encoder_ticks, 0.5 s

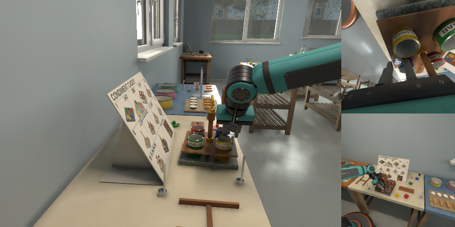R joints 15 -17 126 -32 63 82, 459 -213 90, 5 -50 -87, 99 11 -1, 29. Camera 503 576 408, 20 -93 -31, -98 -21 1
2215,1851,3487,1688,2768,2976,29

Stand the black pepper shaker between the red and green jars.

2225,1825,3425,1721,2839,2908,38
